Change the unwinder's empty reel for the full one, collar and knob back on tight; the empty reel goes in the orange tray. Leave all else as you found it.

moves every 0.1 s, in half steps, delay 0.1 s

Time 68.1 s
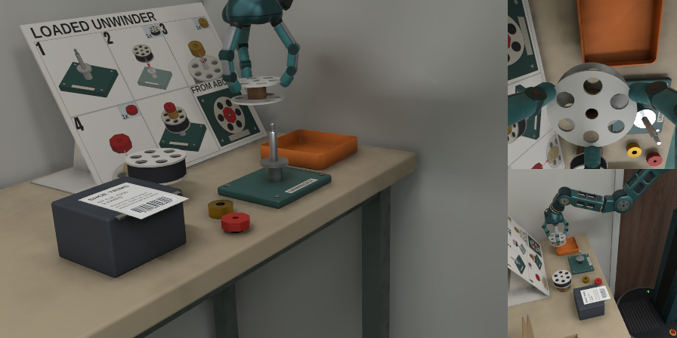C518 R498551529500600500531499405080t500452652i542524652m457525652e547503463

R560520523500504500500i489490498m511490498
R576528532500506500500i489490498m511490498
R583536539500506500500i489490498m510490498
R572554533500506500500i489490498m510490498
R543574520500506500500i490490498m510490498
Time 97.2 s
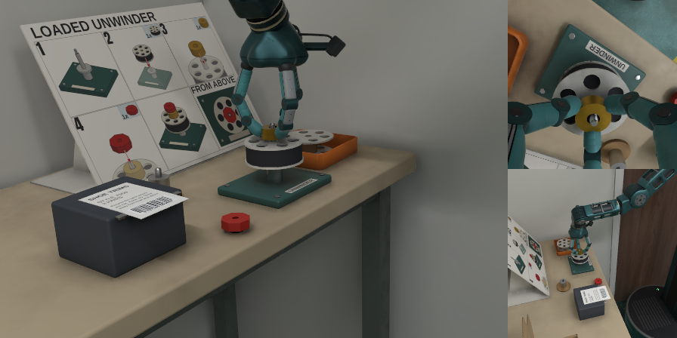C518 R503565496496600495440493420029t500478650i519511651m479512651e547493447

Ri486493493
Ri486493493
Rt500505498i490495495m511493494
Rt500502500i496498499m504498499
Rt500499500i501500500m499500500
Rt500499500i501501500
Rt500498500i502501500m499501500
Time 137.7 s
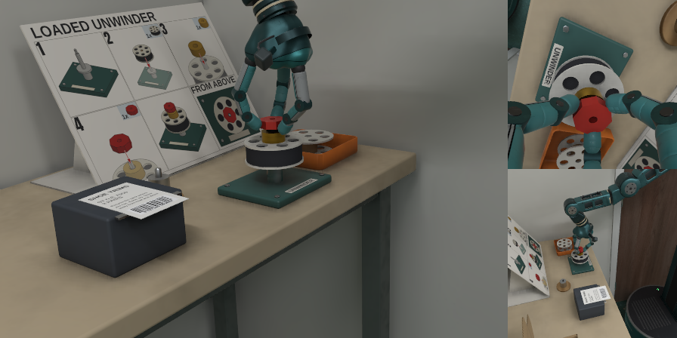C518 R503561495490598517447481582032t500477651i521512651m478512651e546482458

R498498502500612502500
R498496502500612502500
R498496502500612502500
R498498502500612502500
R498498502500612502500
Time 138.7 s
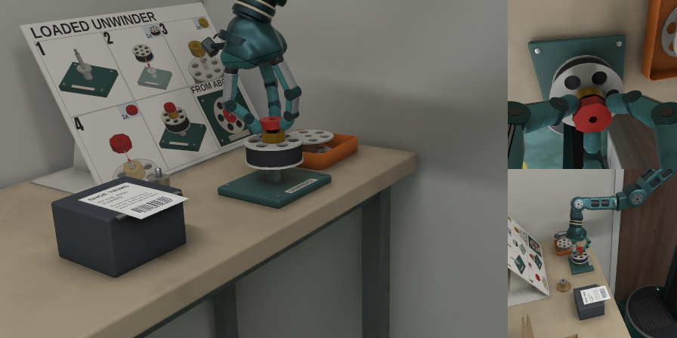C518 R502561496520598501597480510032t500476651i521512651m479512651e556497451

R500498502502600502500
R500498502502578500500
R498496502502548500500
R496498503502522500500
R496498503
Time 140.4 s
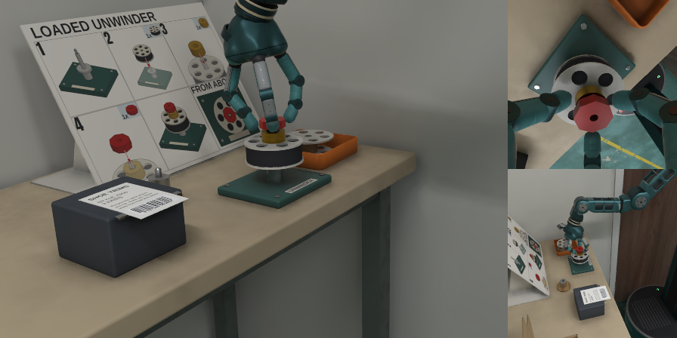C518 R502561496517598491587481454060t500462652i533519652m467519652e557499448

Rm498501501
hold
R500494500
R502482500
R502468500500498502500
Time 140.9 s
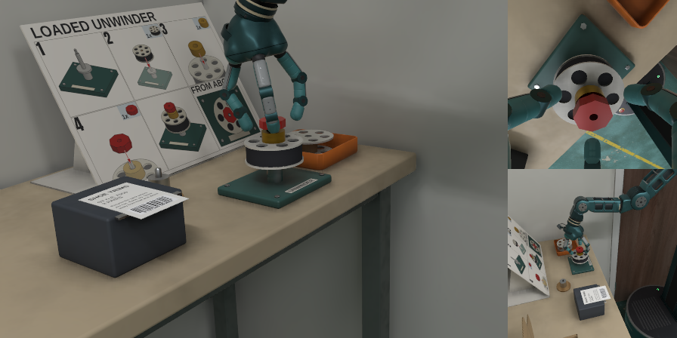C518 R502559496517598491587481454070t500457652i538522652m462522653e557499448

R504456497503496504500
R512450488504494509500
R529452472507492515500
R540456464507490515500
R542462463507490513500
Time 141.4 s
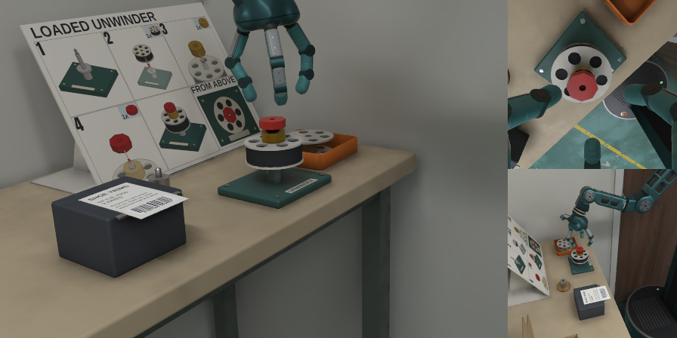C518 R507547492507600497591492459070t500457652i538522652m463522653e565507442

R533470469504492511500
R524482477502496508500
R514490487501498504500
R505496495500498500500
hold
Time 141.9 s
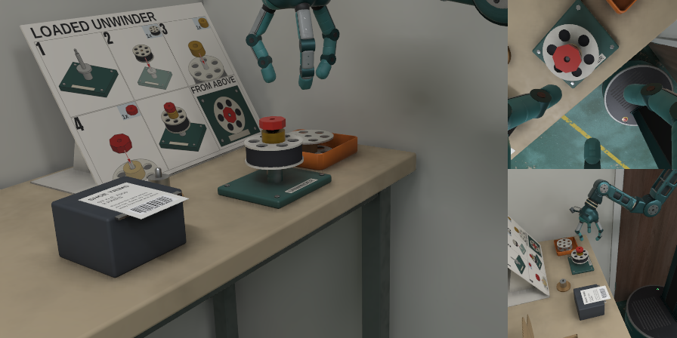C518 R513542487500600500593500463070t500457652i538522652m463522653e571512437

hold
hold
hold
hold
hold
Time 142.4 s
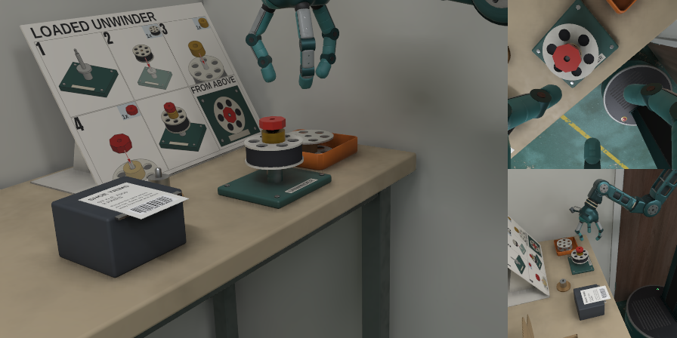C518 R513542487501600500593499463070t500457652i538522652m463522653e571512438

hold
hold
hold
hold
hold
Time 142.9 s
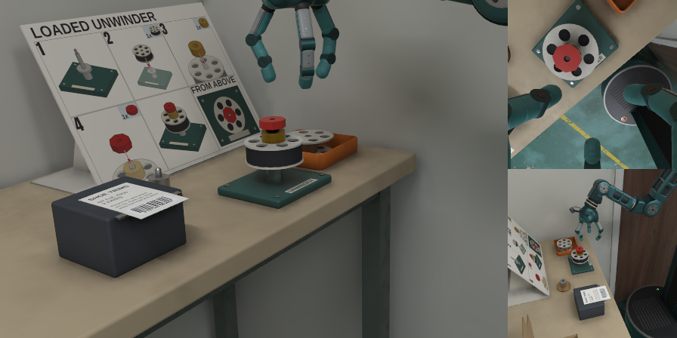C518 R513542487501600500593499463070t500457652i538522652m463522653e571512438

done
